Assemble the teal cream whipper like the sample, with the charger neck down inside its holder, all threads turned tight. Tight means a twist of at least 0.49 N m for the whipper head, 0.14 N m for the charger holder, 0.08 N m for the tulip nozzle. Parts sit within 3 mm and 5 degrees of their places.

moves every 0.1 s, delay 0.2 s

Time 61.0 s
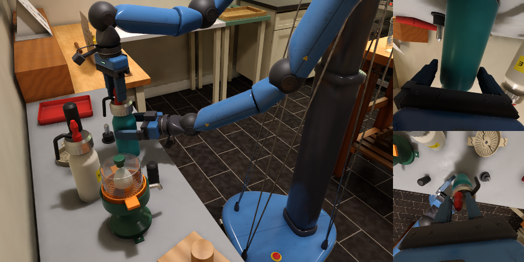C533 R440597454500600500427500568034e506546499 L438625460402509516484500401094e561575440

R501477501500498501500 L528497496501499499500
R499473505498492505500 L533497492505498495500
R498474510496486508500 L532497489509497490464
R497482514496483510500 L524498488511496487500
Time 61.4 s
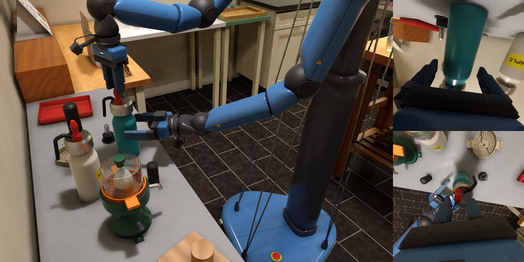C533 R440589454498600499425499566034e506545499 L447624458402511515485502401094e572578438

R495492515497482511500 L514500489511495485500
R494497516497481512500 L509501488511494485500
R493500518498479514508 L508501485513491482500
R491506524500471521500 L509500480520486475500
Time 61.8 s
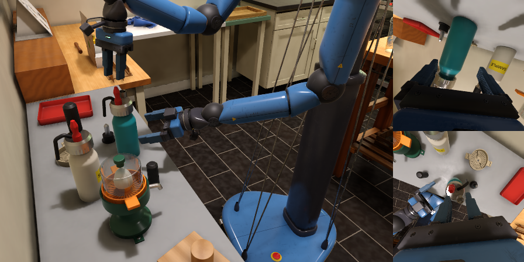C533 R439582460484598491411489545034e510553504 L457624453405529513493520402088e587581436

R489513529503464527500 L510499475525480470500
R490520531508461529500 L509498472525475469500
R490527529513461528500 L506499471524471470500
R490533525519461526500 L503500471522468470500
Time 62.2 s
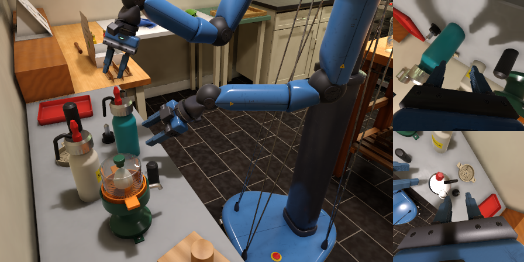C533 R435585471459589479409458500034e521565515 L461624443421561505529545416058e588581435

R490537521522461523500 L503502472520466470500
R491540516524461520500 L503505473516466469500
R492541512524462518500 L504506476513469469500
R493541509523462517500 L505506480509473472500
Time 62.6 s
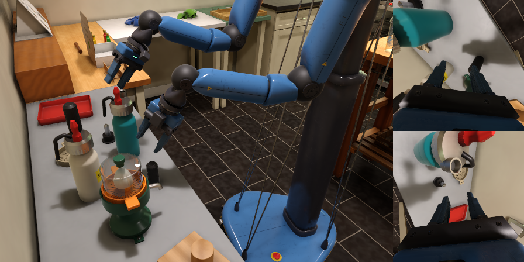C533 R431600482442577473448440440042e535574526 L463624431455589499582540459058e572578434

R494539506521463517500 L506505485505478477500
R495537504519466518500 L504503491503485484500
R495535501518468520500 L503502495501491490500
R495532499517470521500 L502501497500495494500
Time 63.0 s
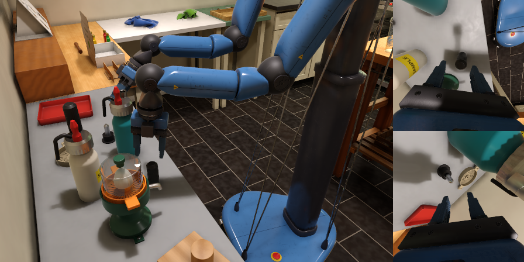C533 R427618485440572465507460408042e539576530 L465627423493600500600507497058e551571431

R495529499515474520500
R497522498511481516500
R498514499507488512500
R499506500504494507500
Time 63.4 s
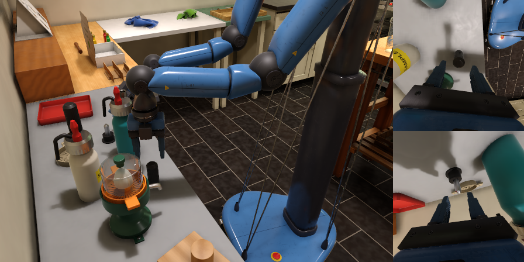C533 R425632485437563455552491415042e538576532 L466627422500600500600500504058e545567430

hold
R500500499
hold
hold
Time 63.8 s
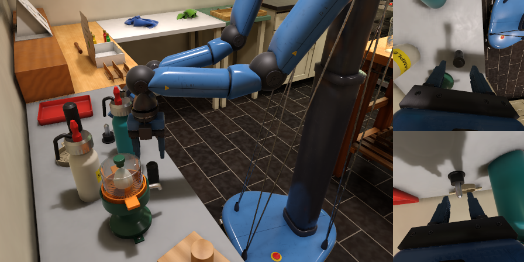C533 R425634485435560453559500419042e537576532 L466627422500600500600500503058e545567430

R498501498
R495504496
R491508492
R487512489
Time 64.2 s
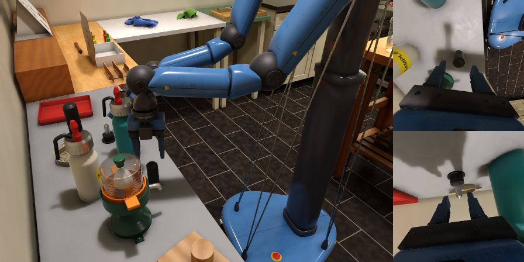C533 R424635484435560453559500419042e536575532 L466627422500600500600500503058e545567430

R486512489500499500500
R488512490500499500460
R491509493500500500460
R495504497500500499460
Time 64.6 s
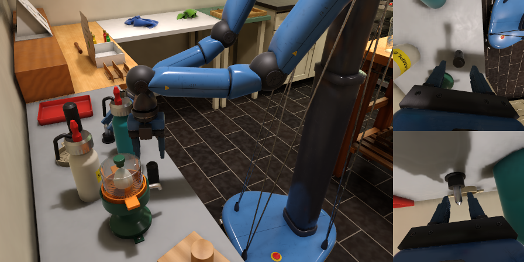C533 R418640480435560453559500419042e527571528 L466627422500600500600500503058e545567430

R499501499
R500500500500500500468
hold
hold
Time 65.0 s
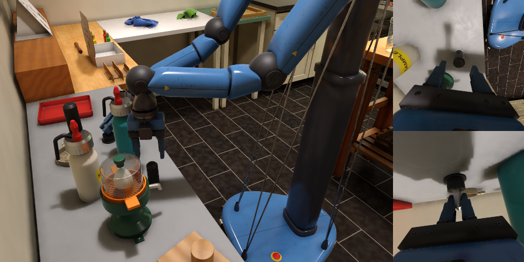C533 R416642478436560452559500420017e521568526 L466627422500600500600500503058e545567430

R500500500
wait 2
R500496500
R500492500
R500485500
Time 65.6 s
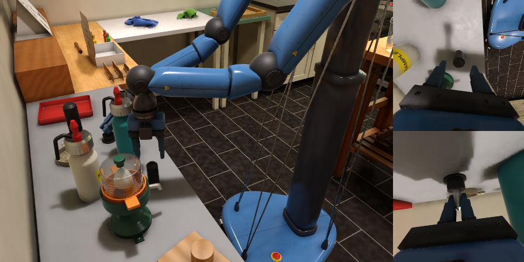C533 R416642478436560453559500419016e521568526 L466627422500600500600500503058e545567430

R501477500
R504469501501501501500
R507461502502503501500
R512454504503505501500
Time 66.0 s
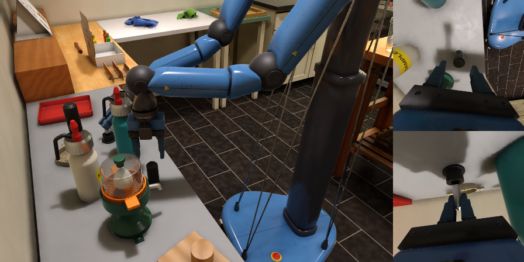C533 R416636478436560453559500419016e525570527 L465627422500600500600500503058e545567430

R516449505504506502500
R521446504504507502500
R524444502504507502500
R527445498502505501500
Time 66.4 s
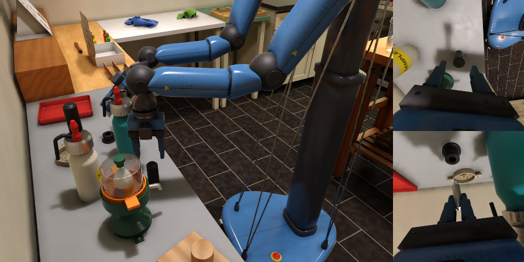C533 R421616480432561460554505416016e537575529 L466627422500600500600500503058e545567430

R529447494499502500500
R528454486497500499500
R524462478496498499500
R516475472496497498500
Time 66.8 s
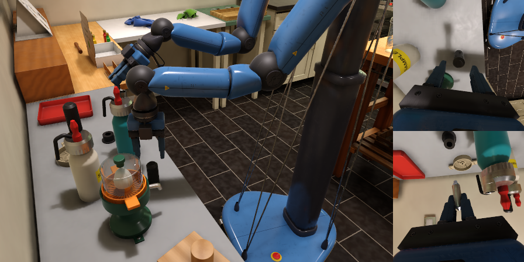C533 R433592480428561467547508412016e546578530 L466627422500600500600500503058e545567430

R507487470496496498500
R500497476
R496503484498499500500
hold
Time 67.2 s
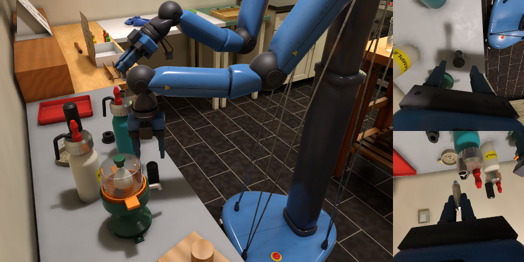C533 R440581469431561461550502413016e545577528 L466627422500600500600500503058e545567430

R499500498
hold
hold
hold
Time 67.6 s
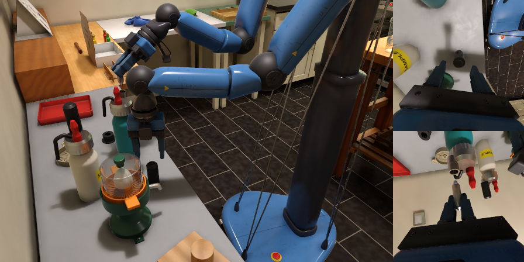C533 R439581465431560460550500414016e543577526 L465627422500600500600500503058e545567430

hold
R500504500
R500507500
R501510500
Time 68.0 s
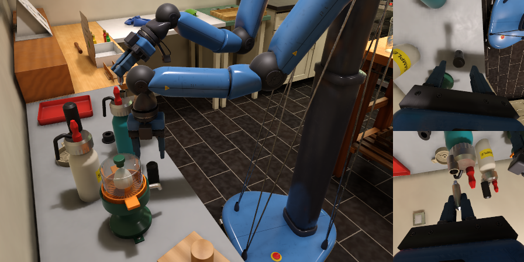C533 R439581465431560460550500414016e543577526 L466627422500600500600500503058e545567430

R501512500
R500512500
R500510500500499500500
R500509500
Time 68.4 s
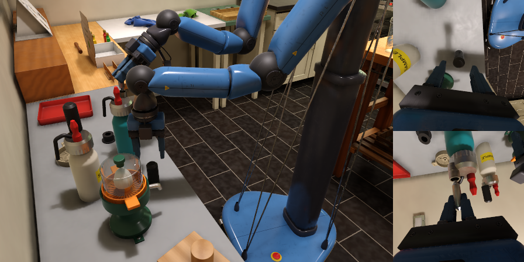C533 R439587465431560460550500414016e544577527 L466627422500600500600500503058e545567430

R500508500
R501506500
R501504500
hold
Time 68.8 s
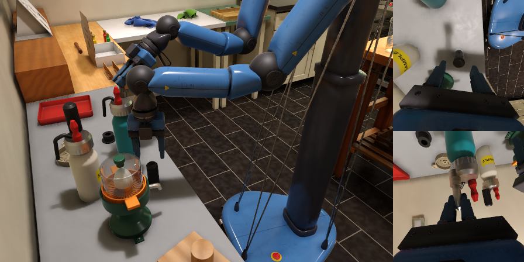C533 R439590465431560459551500414016e545578527 L466627422500600500600500503058e545567430

hold
R500501500500500499518
hold
hold
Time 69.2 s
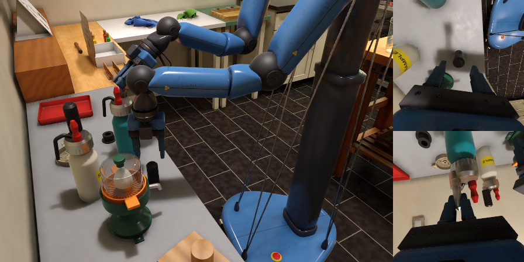C533 R439591465431560459551500414016e546578528 L466627422500600500600500503058e545567430

hold
hold
hold
R502498501
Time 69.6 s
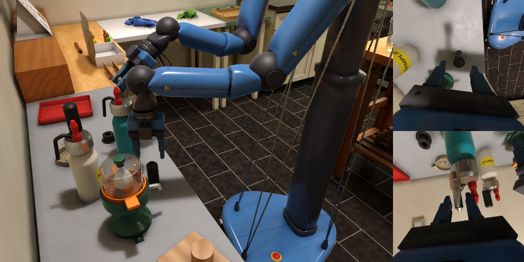C533 R439591465432561459551500414034e545578528 L466627422500600500600500503058e545567430

R504496502
R509493505500500501500
R515491508
R520495511498500503500
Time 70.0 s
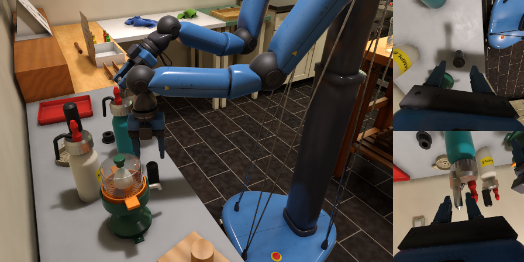C533 R440590465432560459551500414034e546578528 L466627422500600500600500503058e545567430

R524504512496500507500
R525518510494499510540
R523533507491498514540
R517543503490499516540
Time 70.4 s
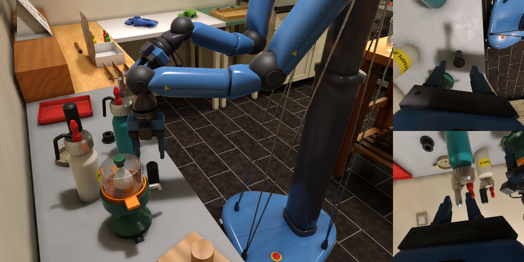C533 R449590470427554457551500414034e556580533 L466627422500600500600500503058e545567430

R510549499489499517540
R504548495490498516540
R499544493491499514540
R496535492492499512500
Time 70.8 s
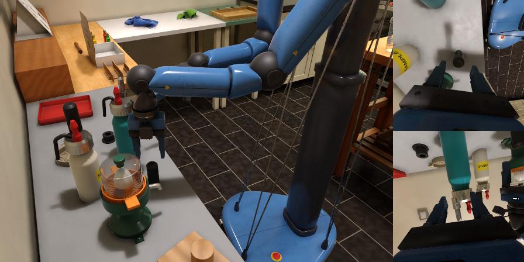C533 R456609470419528449553500415061e570581542 L466627422500600500600500503058e545567430

R496523493495499508500
R498512495497499504500
R499504498
hold
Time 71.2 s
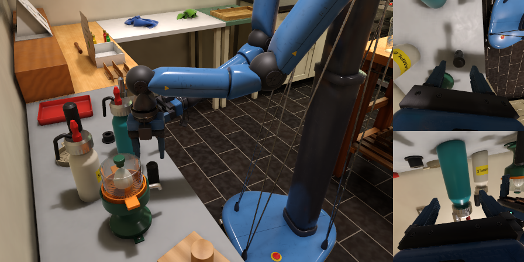C533 R454623467417510446554500416094e564581538 L465627422500600500600500503058e545567430

hold
hold
R495501497 L501506500
R489502493 L501514500
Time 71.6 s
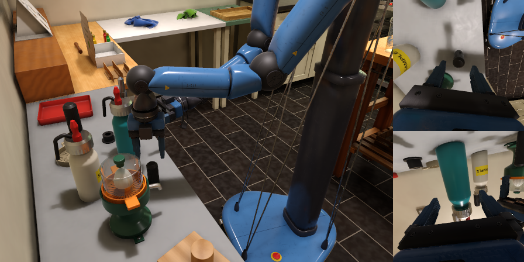C533 R454623467417509446555500416094e562581537 L466627422500600500600500503058e545567430

R481502488 L502524499
R475502484 L502531499
R473502482 L501533499
R477503484500501500460 L500529500500500501460
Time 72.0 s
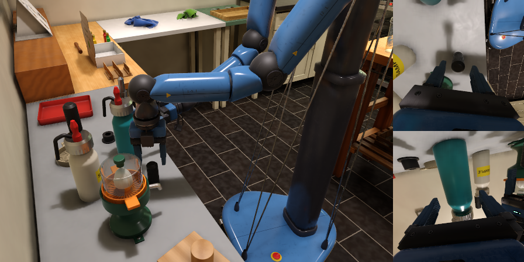C533 R448624463417509446555500416094e557580534 L466635421500600500600500503058e545567430

R484502489500501500460 L500520500500500501460
R492500495500500500460 L500511500500500500460
R497500498
R500499500
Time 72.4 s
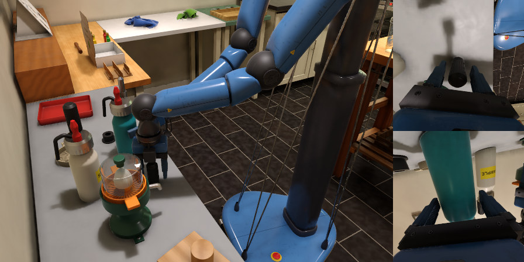C533 R439625457416509446554500416094e545577526 L466646421500600500600500503058e543566430

R501499500500500500460 L501499500500500500460
R500499500500500500490 L501500500500500500467
R500499500500500500490
R500499500500500500490
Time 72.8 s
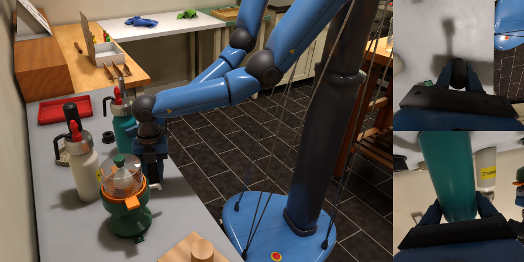C533 R438625457416509446554500416075e544577525 L466647421500600500600500503033e543566429

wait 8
L500497500
L501492500500499500500
L501482502500498501500
L502474504500496503500
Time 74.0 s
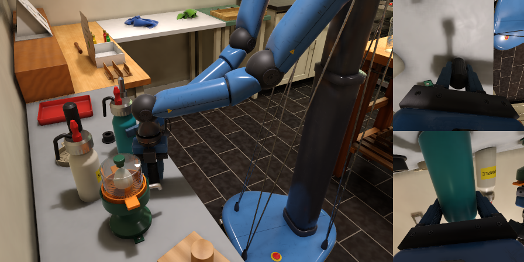C533 R438625457416509446554500416075e544577526 L466645421500600500600500504033e544566430

R501499500 L505464509500491507500
L509455515501485510500
L509449522503480513500
L507445527504477515500
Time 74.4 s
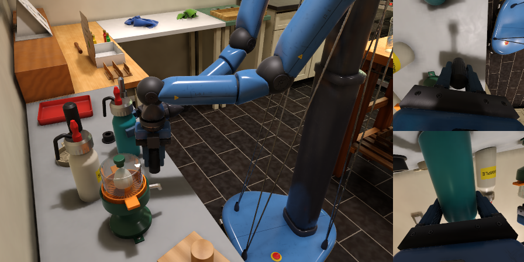C533 R438625457416509446554500416075e544577526 L468633424492600500599508514033e550570431

L503444531506476514500
L498445533508476511500
L491447535509477505500
L484450536510477500500
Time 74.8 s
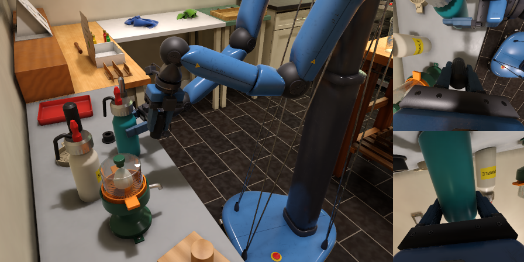C533 R438625457416509446554500416075e544577525 L470609436472596500584525548033e563576435

L476453537509477496500
L471458536509477494500
L470464531507478494500
L473470526506481495500
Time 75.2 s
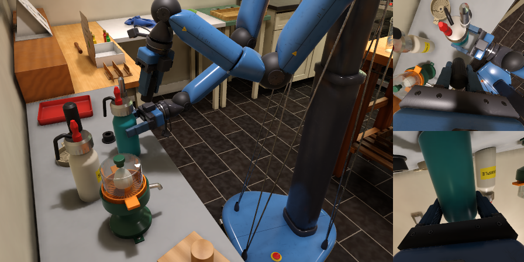C533 R438625457416509446554500416075e544577526 L463588452472596503562516577033e552571440

L480479518504486496500
L488488510502492496500
L494494505501496498500
hold
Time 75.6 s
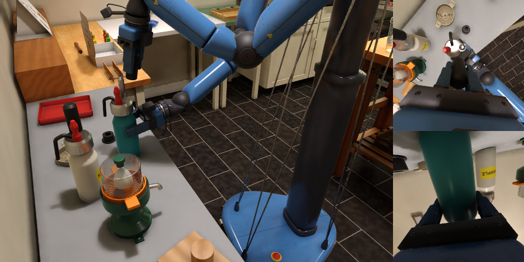C533 R438625457416509446554500416075e544577526 L452577462479598504541505591033e534559446

hold
hold
L497499501499501498500
L492499503499501495500
L486500507498501491500
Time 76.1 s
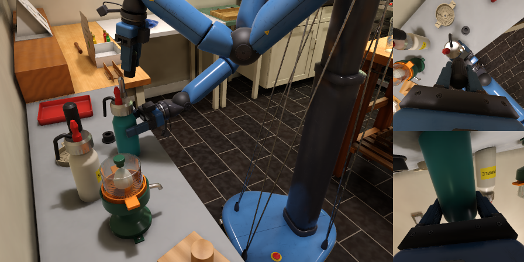C533 R438625457416509446554500416075e544577526 L451576463480598504539504592033e532557447

L483502509498501489500
L485506508498501490500
L489511506499500493500
L495517503499500497500
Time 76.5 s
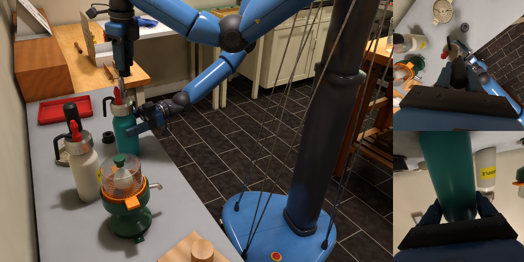C533 R438625457416509446554500416075e544577526 L446576465493600501541502591033e523547449

L499522501
L501522500
L501519500
L501515500
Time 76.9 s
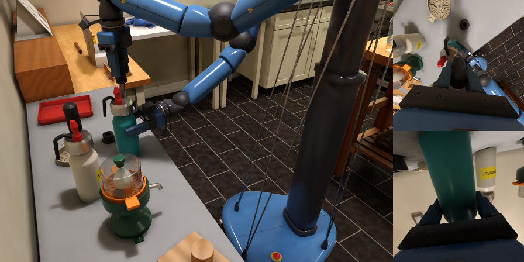C533 R438625457416509446554500416075e544577526 L442584467500600499542501591033e519542451

L500511500
L500509500
L501510500
L501511499
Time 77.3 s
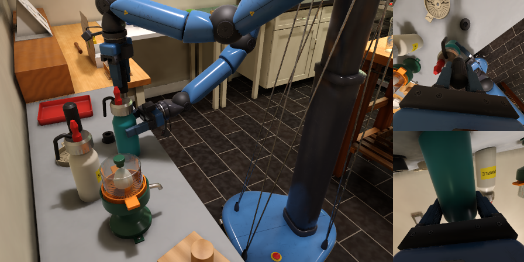C533 R438625457416509446554499416075e544577526 L442591467500600500542501591033e520543450

L500513499
L500513499501500498500
R501499500501500501500
hold
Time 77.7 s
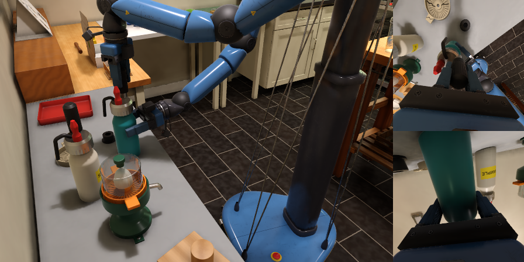C533 R438625457416509446554499416075e544577525 L442591467498600499542501591033e520543450

hold
L502502500500523500500
L501502500500546500500
L500502500500554500500
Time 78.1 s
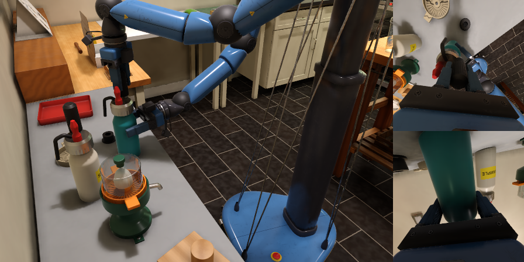C533 R438625457416509446554500416075e544577526 L442594467500600500542500591033e520543450

L500502500500555500500
L501502500500555500500
L501502500500555500500
L500502500500555500500
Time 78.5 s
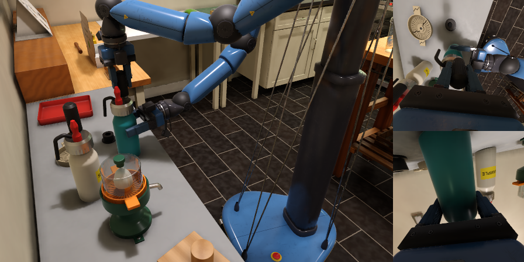C533 R438625457416509446554500416075e544577526 L442594467500600500593500538033e520543450

L500502500500555500500
L500502500500554500500
L501502500500555501500
L501502500500555501500
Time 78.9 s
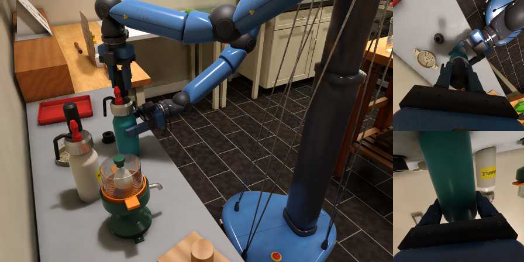C533 R438625457416509446554500416075e544577526 L442594467500600500591500458033e520543450

L500502500500555500500
L500502501500555500500
L501501501500555501500
L501501501500555501500
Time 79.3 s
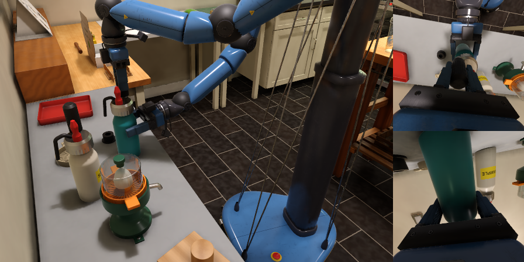C533 R438625457416509446554500416075e544577526 L442594467500600500531500405033e520542450

L500501501500555500500
L500501501500555500500
L501501501500554500500
L501501501501555500500
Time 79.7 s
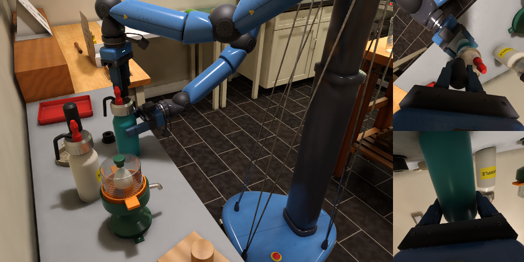C533 R438625457416509446554500416075e544577526 L442594467500600500451500413033e520542450

L501501501501555500500
L502501501500555500500
L502501501500555500500
L501501500501554500500
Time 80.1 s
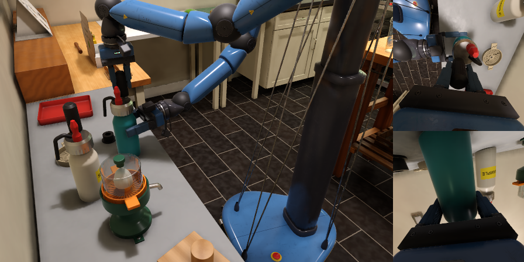C533 R438625457416509446554500416075e544577526 L442594467500600500403500477033e520542450

L501501500500555500500
L502500500500555500500
L502500500500554500500
L501500500500554500500
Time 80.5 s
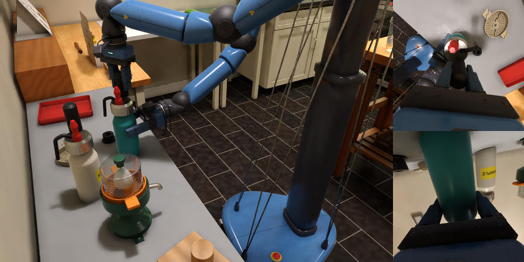C533 R438625457416509446554500416075e544577526 L442594467500600500417500556033e520543450

L501500500500551500510
L501500500500535499508
L501500500500517499500
L500500500500506500500
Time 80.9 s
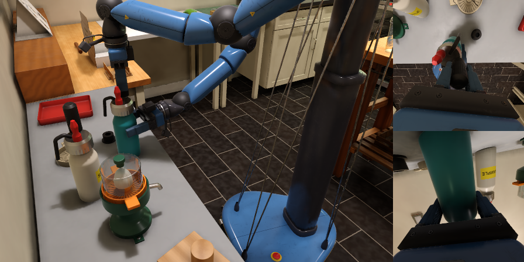C533 R438625457416509446554500416075e544577526 L442594467499600500483500599033e521544450

hold
L501499500
hold
hold
